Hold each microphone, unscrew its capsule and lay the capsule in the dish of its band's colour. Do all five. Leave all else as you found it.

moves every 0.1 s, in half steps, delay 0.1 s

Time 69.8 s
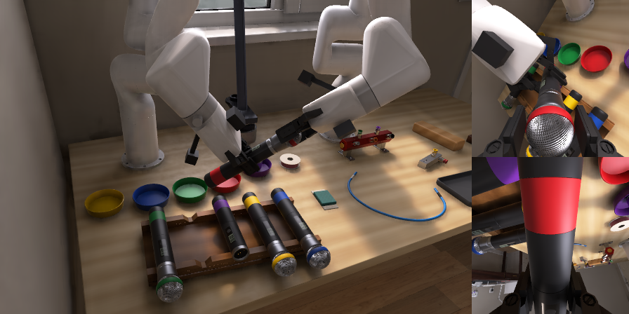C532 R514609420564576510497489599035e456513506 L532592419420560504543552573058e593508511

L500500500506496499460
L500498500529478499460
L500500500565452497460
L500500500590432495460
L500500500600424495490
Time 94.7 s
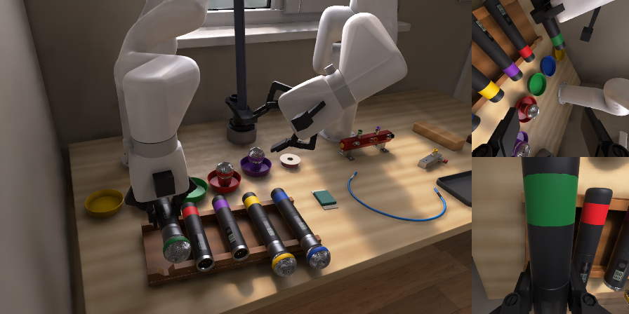C532 R471618386505600503591494541035e473515482 L520589418420559506446424537072e591509509

R527468547499440467500 L500500500424556505500
R530478552495442467500 L498500502426554506500
R529488556493444466500 L500502500428554506500
R531492558490444464500e485500538 L500500500428554506500
R532498560488446463500e490502537 L500500500428554506500
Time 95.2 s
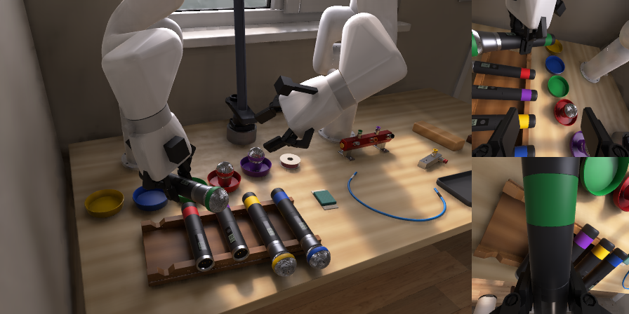C532 R478611398528596509556476580035e463511491 L519589418420559506483468593072e592509508

R536504563484446463500 L500500500426552506500
R535508567482448464500 L500500500426552504500
R535512569480452464500 L500500500426554504500
R532510560483462471500 L500500502436548505500
R525510547489478482500 L500502502451538504500
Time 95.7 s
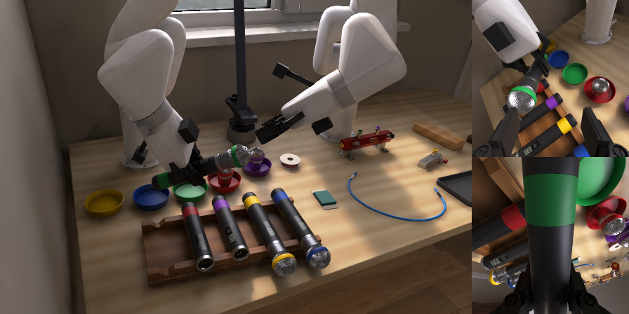C532 R486613414551585515506480598035e460512500 L519589418420560505530531590072e592509509

R514504527495490493500 L500500500469522503500
R506502513 L498498500486510502500
R502498502500500498500
hold
hold
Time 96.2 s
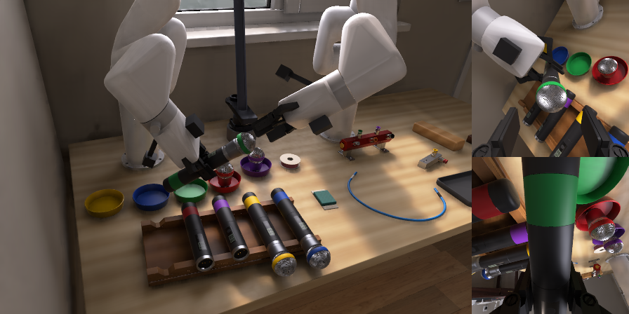C532 R490614421556582516495484599035e459514505 L519589418420559506544553572072e592509509

L486512502
L471526503
L454538508
L453536504
L457532505
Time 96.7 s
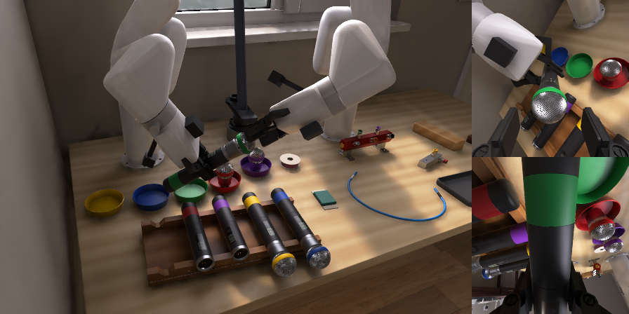C532 R490614421556581516495484599035e459514505 L515594419420559506544553573072e591510506

L471520501
L488508500
hold
hold
L502500498
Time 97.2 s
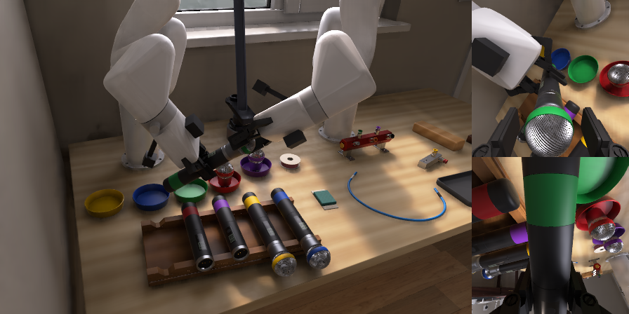C532 R490614421556581516495484599035e459514505 L508598420420559506544553573072e590511502

hold
hold
L500500500500500498460
L500500500500500498460
L500500500500500500460
L500500500500500500460
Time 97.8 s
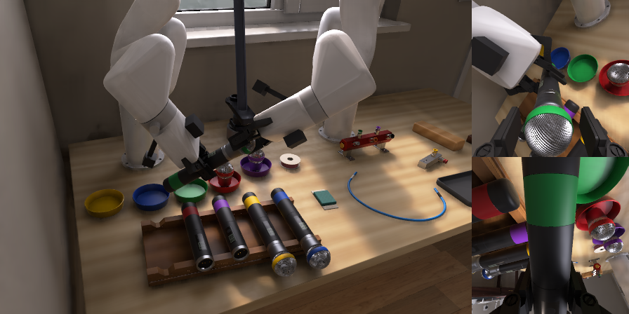C532 R490614421556581516495484599035e459514505 L508598419420560506544552573065e590511502

L500500500500500500460
L500500500500500500460
L500500502500500500490
L500500502500500500490
L500500500506494499490
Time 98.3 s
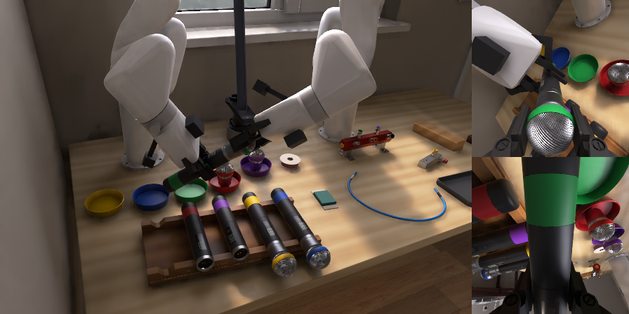C532 R490614421556581516494484599035e459514505 L508598419420560505544553573047e590511503

L500502500539470498500
L500500500578442495500
L500500500598426494500
L500500500601424493500
L500500500603424493500
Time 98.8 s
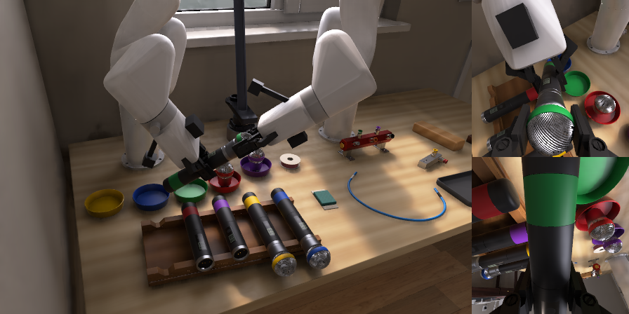C532 R490614421556581516494484599035e459513504 L508598419420560506510504599047e590511503

L500500500603424493500
L500502500601424493500
L500502500601424493500
L500502498603422491500
L500502498601424491500
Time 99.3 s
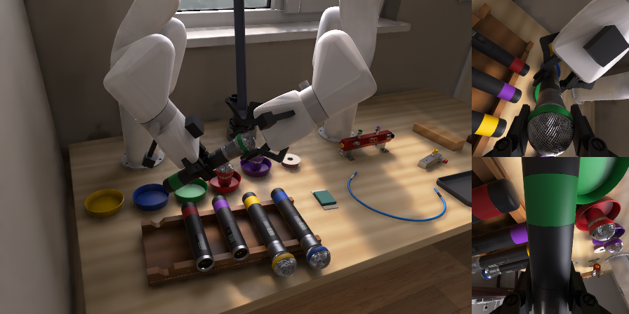C532 R490615421556581516495484599035e459514505 L508598419419559506452429551047e589511503

L500502498601424491500
L500502498601424491500
L502502500601424491500
L502502500601424491500
L502502500601424491500
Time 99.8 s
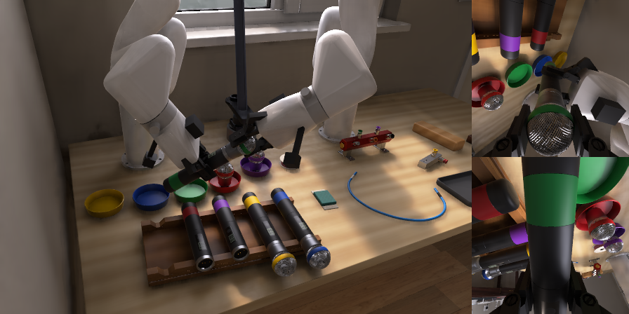C532 R490615421556581516495484599035e459513504 L508598419419559506448434446047e589511503

L502502498603424491500
L502502498603424491500
L502502500603424491500
L502502500603426491500
L504500501603426493500
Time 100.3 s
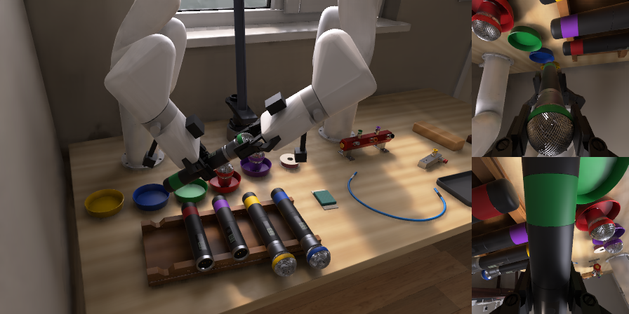C532 R490615421556582516495484599035e459514505 L508598419420559505504513401047e588511503

L504500501603424493500
L504500501603424493500
L504498501603426493500
L504498499596430494500
L504498501561454496500
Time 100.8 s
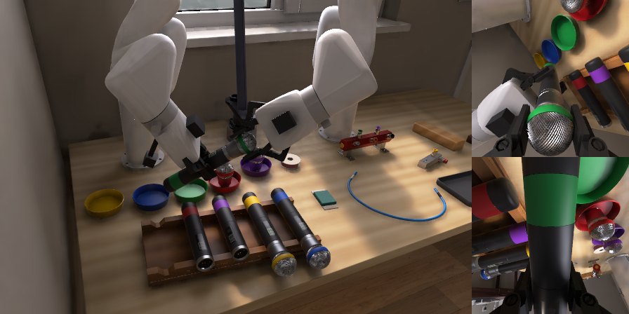C532 R490614421555582516494484599035e459514505 L509598419420559505555577468047e588511504

L504498501527482498500
hold
L502498498500500500500
hold
hold
L500500500494504501510
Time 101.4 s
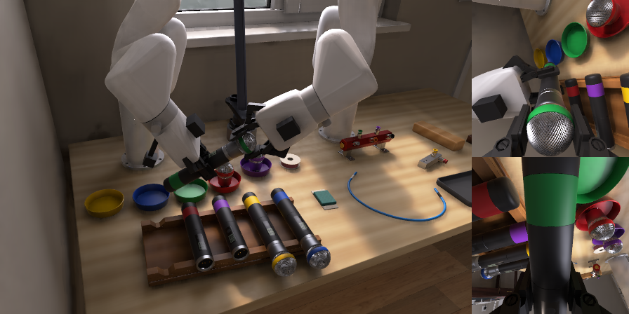C532 R490614421555582516494485599035e459514505 L509598419420559505559580492047e588511504

L498502500484512501500
L498502500453536502500
L500502500420560505500
L500500500401572508500
L500498500397576507500
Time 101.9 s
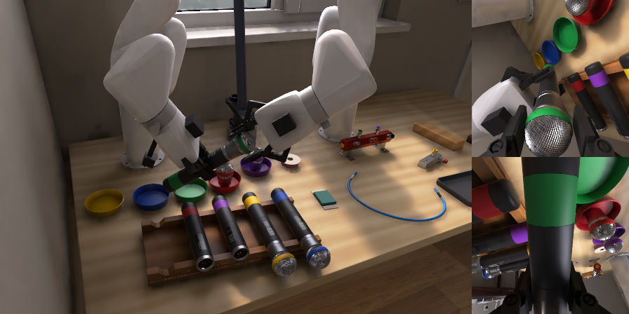C532 R490614421556581516495484599035e459514505 L508598419420560506551573455057e588511503

L498498502397576507500
L500498498397576507500
L500500500397576507500
L500500500399574507500
L498500502399574507500
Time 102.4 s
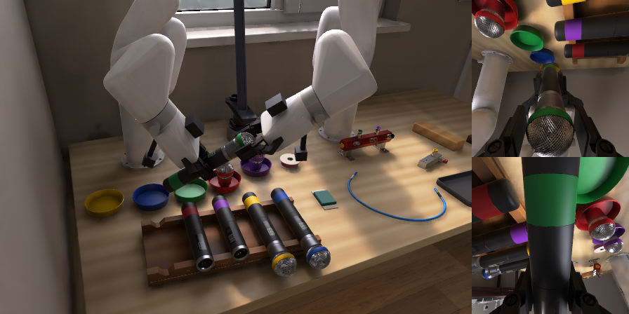C532 R490614421556581516495484599035e459514505 L508598419420560505494501400057e588511503

L500500500397576507500
L500500500397576507500
L500500500399576507500
L500500500399574507500
L500500500397574507500
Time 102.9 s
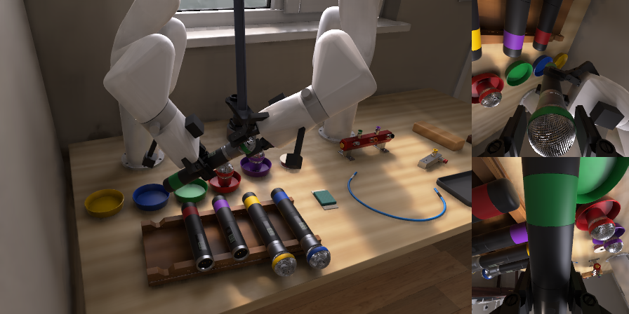C532 R490614421556581516495484599035e459514505 L508598419420559506444428458057e589511503

L500500500397574507500
L500500500397576507500
L500500500400576505500
L500500500400576505500
L500500500397576507500
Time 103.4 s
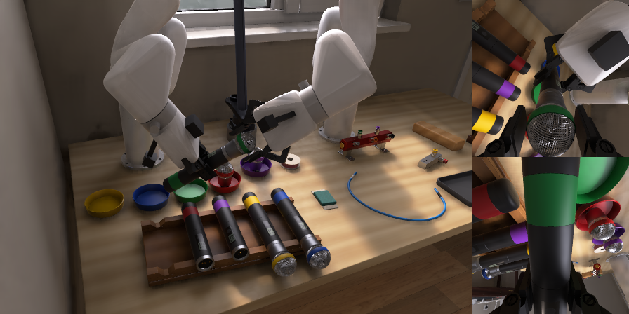C532 R490614421556581516495484599035e459514505 L508598419420559505457436564057e589511503

L500500500399574507500
L502500500397576507500
L500500500397576507500
L500500500399576507500
L500502500406570506500
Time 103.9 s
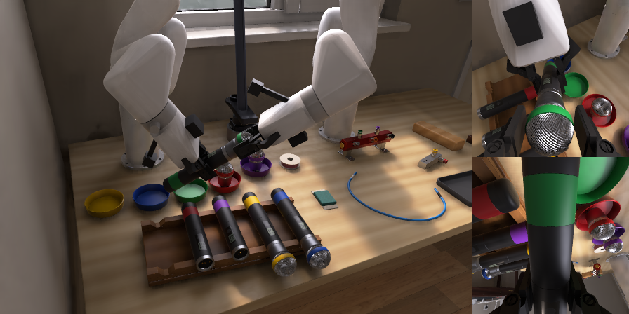C532 R490614421556581516495484599035e459514505 L508598419420560505518517597057e590511503

L500500500439546504500
L500500500475518502500
hold
L500500500
hold
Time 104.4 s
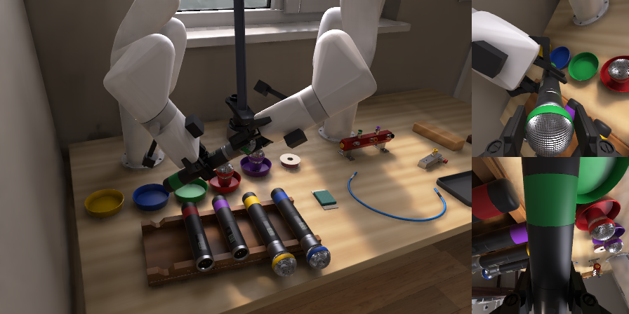C532 R490614421556581516495484599035e459514505 L508598419420559505546556569057e590511502

L500500500502498498460
L500500500508494499460
L500500500531478499460
L500500500563452496500
L500500500590434493460
R500498500 L500500502601426493460
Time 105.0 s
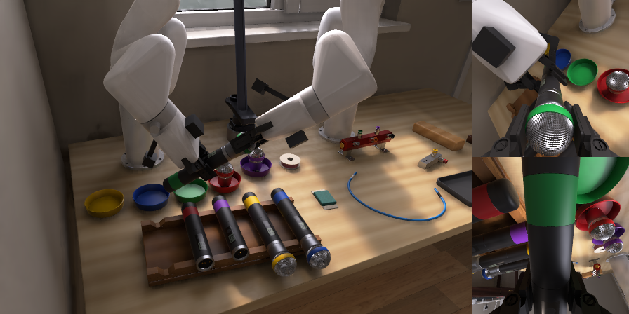C532 R490615421556581516495484599035e459514505 L508598419420559505534538586047e590511502

L500500500603424493490
L500500500603424493490
L500500500601424493490
L500500500603424493500
L500500498603424493500
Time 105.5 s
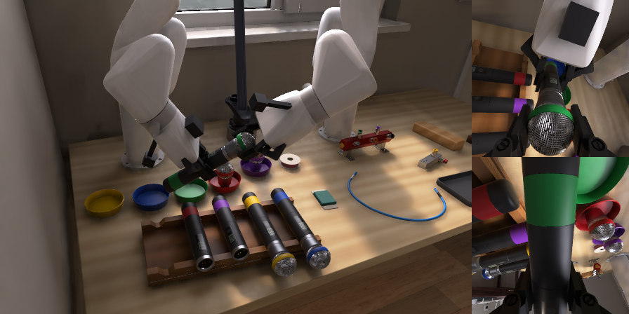C532 R490614421556581516495484599035e459514505 L508598419420560506471453584046e590511503

L500500498601424493500
L500500498601422493500
L500502498601424493500
L500502498601424493500
L502502498603424491500
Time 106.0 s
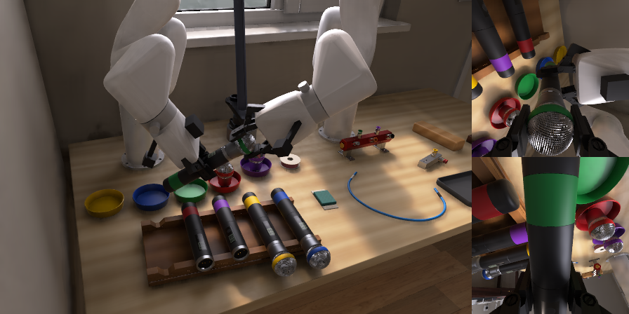C532 R490615421556581516495484599035e459514505 L508598419420559506441421487046e589511503

L502500498601424491500
L502502498601424491500
L502502498601424493500
L502502498601424493500
L502502498603424491500
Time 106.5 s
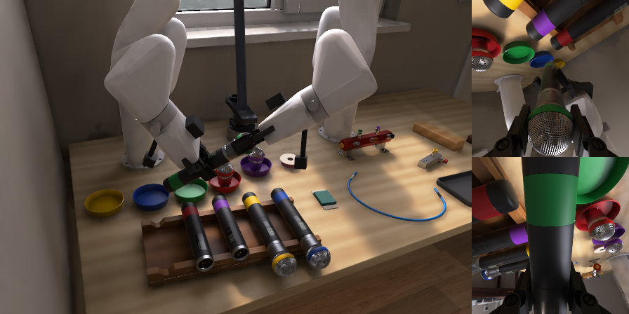C532 R490615421556582516495484599035e459514505 L508598419420559506477478405046e589511503

L502500498603424491500
L504500499603424493500
L504500501601424493500
L504500501601424491500
L504498501601424491500
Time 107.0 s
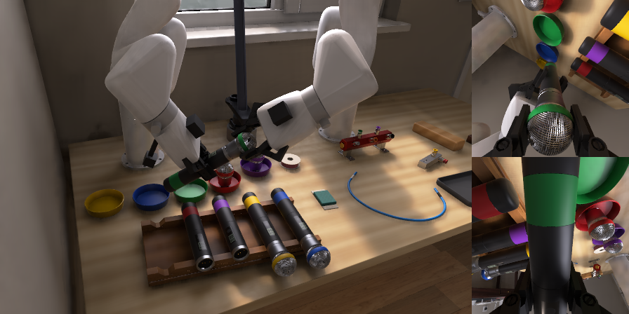C532 R490615421555582516494484599035e459514505 L509598419419559505540561431046e588511503

L504498499580440493500
L504498499543468497500
hold
hold
L504500501
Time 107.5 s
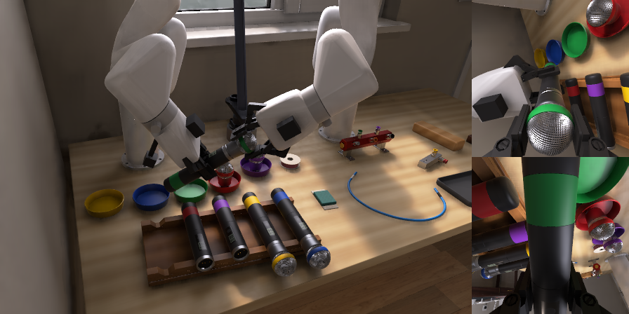C532 R490614421556581516494484599035e459514505 L509598419419559505559581492046e588511504

L504500501498502500511
L502502500494504499500
L498502500484512499500
L496502501453536502500
L496500501420560505500
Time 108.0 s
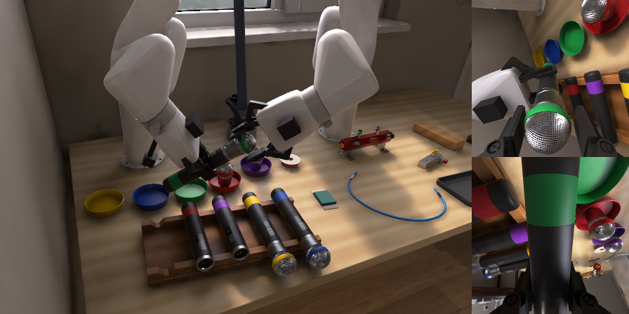C532 R490614421556581516495484599035e459514505 L509598419420560505558580482057e588511504

L500500500401572508500
L500498500397574507500
L498500502399576507500
L498498502397576507500
L500500498397576507500
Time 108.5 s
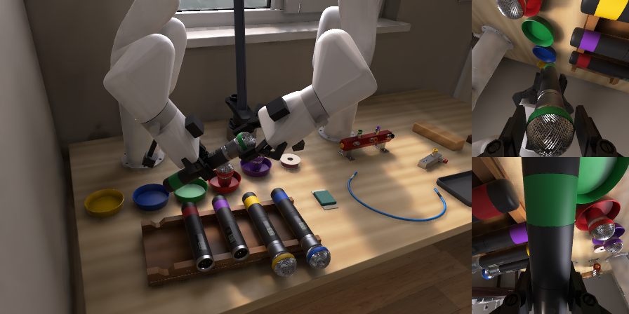C532 R490614421556581516495484599035e459514505 L508598419420559506514528405057e588511503

L500498500397576507500
L500500500397576507500
L500502502399574507500
L500500500397574507500
L500500500400574505500
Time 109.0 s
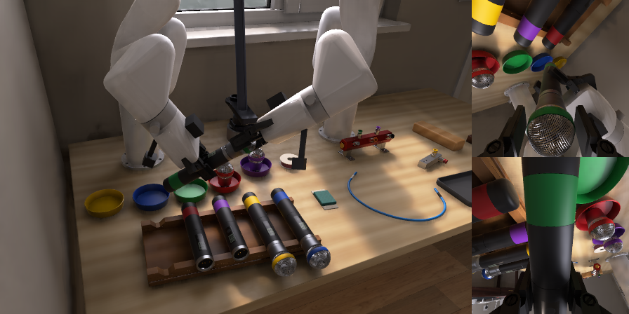C532 R490614421556581516495484599035e459514505 L508598419420559505454444431057e589511503

L500500500398576505500
L500500500399576507500e494500501
L502500498399576507500
L500498500397576507500
L500500500397574507500
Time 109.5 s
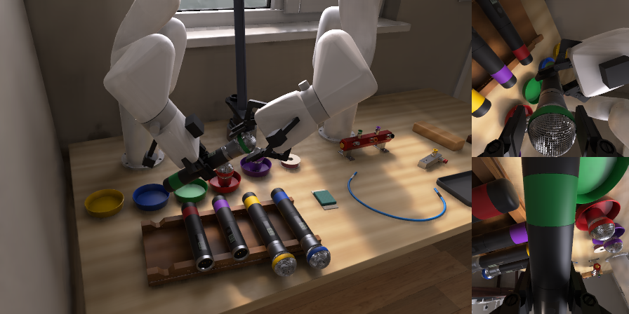C532 R490614421556581516495484599035e459514505 L509598419420560506446424535057e588511503

L500502502399574507500
L500500500399574507500
L500500500397576507500
L500500500397576507500
L502500498400574505500
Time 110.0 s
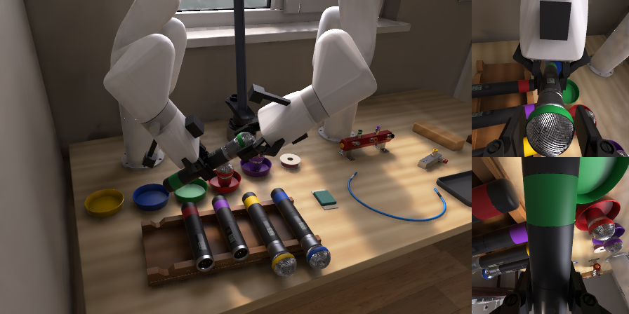C532 R490614421556581516495484599035e459514505 L509598419420559505498489599057e589511503

L498500500399576507500
L498500500404572506500
L502502500439546504500
L500498502475518502500
L500500500
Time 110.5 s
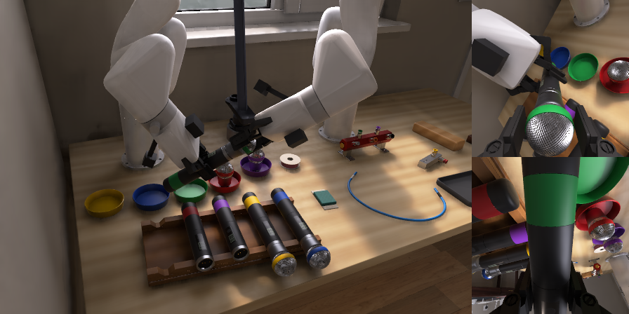C532 R490614421556581516495484599035e459514505 L508598419420559505546556569057e589511503

L500500500500500500500
L500500500
L500500500502498500460
L500500500506494499460
L500500500531478497460
L500500500566452495460
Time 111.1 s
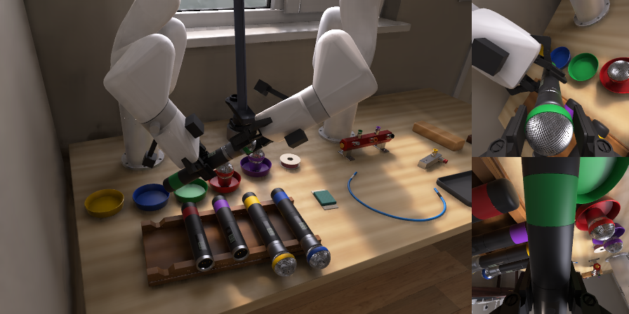C532 R490614421556581516495484599035e459514505 L509598419420560505544553572050e589511503

L500502500590432493460
L500500500599426492490
L500500500603424493490
L500500498600424495490
L500500500603422493500
